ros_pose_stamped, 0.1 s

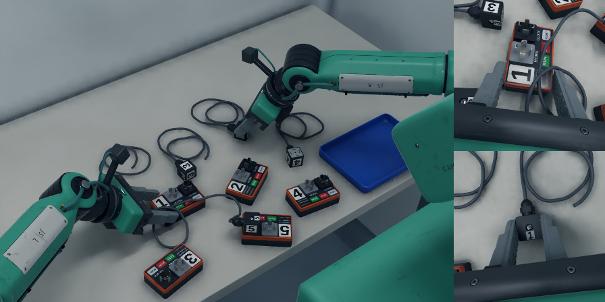R 725 -247 29, 44 27 -86, 53 -85 0, 27. L 634 11 28, 0 -82 -58, -100 0 0, 54. Camera -92 432 959, 57 -45 -69, -59 -81 3
right_pose: {position: {x: 0.7248, y: -0.2474, z: 0.0292}, orientation: {x: -0.927, y: -0.266, z: -0.256, w: 0.072}}
right_gripper: {position: 0.0269}
left_pose: {position: {x: 0.6335, y: 0.0112, z: 0.0285}, orientation: {x: 0.627, y: -0.629, z: 0.324, w: 0.325}}
left_gripper: {position: 0.0543}

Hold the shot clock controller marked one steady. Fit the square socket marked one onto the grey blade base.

right_pose: {position: {x: 0.7248, y: -0.2476, z: 0.0299}, orientation: {x: -0.927, y: -0.266, z: -0.256, w: 0.071}}
right_gripper: {position: 0.0170}
left_pose: {position: {x: 0.6334, y: 0.0109, z: 0.0275}, orientation: {x: 0.627, y: -0.629, z: 0.325, w: 0.325}}
left_gripper: {position: 0.0443}
